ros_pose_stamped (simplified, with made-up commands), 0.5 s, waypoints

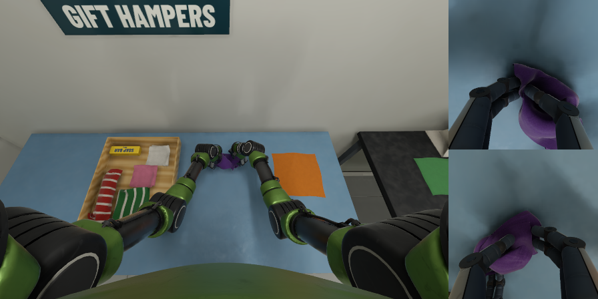R 573 -71 42, 5 5 -100, -69 -72 -7, 27, tips 0 -22 145, 12 22 147, -12 21 147. L 560 54 16, -5 4 -100, 82 -57 -6, 5, tips 0 10 143, 12 -11 146, -12 -11 146. Base. Head 0 60. Camera 100 0 989, 49 0 -87, 0 -100 0
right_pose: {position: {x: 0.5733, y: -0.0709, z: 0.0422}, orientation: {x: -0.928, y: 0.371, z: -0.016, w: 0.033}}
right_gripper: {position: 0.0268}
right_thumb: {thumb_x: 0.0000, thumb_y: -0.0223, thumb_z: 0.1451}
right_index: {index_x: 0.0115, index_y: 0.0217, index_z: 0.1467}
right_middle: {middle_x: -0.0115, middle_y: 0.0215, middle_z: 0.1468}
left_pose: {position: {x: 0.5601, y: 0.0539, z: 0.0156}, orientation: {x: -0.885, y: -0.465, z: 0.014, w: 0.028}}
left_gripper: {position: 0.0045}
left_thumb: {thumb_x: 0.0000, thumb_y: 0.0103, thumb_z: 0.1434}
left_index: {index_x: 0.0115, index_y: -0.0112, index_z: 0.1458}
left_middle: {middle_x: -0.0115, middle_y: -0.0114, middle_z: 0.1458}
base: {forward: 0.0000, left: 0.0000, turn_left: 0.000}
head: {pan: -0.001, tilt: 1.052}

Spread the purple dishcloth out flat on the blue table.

right_pose: {position: {x: 0.5730, y: -0.0701, z: 0.0351}, orientation: {x: -0.928, y: 0.371, z: -0.015, w: 0.033}}
right_gripper: {position: 0.0225}
right_thumb: {thumb_x: 0.0000, thumb_y: -0.0193, thumb_z: 0.1441}
right_index: {index_x: 0.0115, index_y: 0.0186, index_z: 0.1456}
right_middle: {middle_x: -0.0115, middle_y: 0.0185, middle_z: 0.1458}
left_pose: {position: {x: 0.5603, y: 0.0533, z: 0.0129}, orientation: {x: -0.884, y: -0.464, z: 0.022, w: 0.045}}
left_gripper: {position: 0.0000}
left_thumb: {thumb_x: 0.0000, thumb_y: 0.0013, thumb_z: 0.1398}
left_index: {index_x: 0.0115, index_y: -0.0037, index_z: 0.1427}
left_middle: {middle_x: -0.0115, middle_y: -0.0029, middle_z: 0.1423}
base: {forward: -0.0001, left: -0.0001, turn_left: 0.000}
head: {pan: -0.002, tilt: 1.051}
